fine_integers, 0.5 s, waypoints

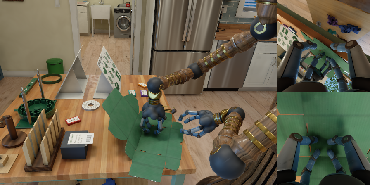R 578 -137 16, -4 -2 -100, 83 55 -4, 49, tips 0 -40 176, 30 0 174, 0 29 173, -30 0 174. L 393 -158 37, 76 -33 -56, -51 22 -83, 70, tips 0 45 179, 44 0 179, 0 -45 179, -45 0 179. Base. Camera 663 790 748, 0 -88 -48, -100 -3 5
57828,-13679,1592,-14799,-27481,590,4920,0,-3989,17559,3034,-10,17389,22,2890,17314,-3023,-9,17392,39266,-15812,3657,-13155,19997,-10666,7000,0,4501,17880,4422,-1,17874,-3,-4459,17873,-4492,-6,17910,0,0,0

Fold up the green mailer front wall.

58098,-13435,-268,-14871,-27640,-35,6627,0,-4284,17838,4180,-21,17740,22,4264,17804,-4257,-46,17796,39381,-15823,3668,-13163,20008,-10662,7001,0,4486,17927,4489,-1,17915,-3,-4521,17946,-4520,-28,17922,10,8,4
